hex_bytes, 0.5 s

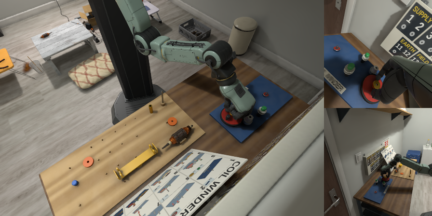R 256 611 364, 0 100 0, 71 0 -70, 16, tips 18 32 148, 22 81 150, 8 54 79, -13 51 70. Base. Camera 673, -4 84 54, 100 5 0

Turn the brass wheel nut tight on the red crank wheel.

800800800800800800FFF7848B780488F74C7F78007FE823800801824800800800
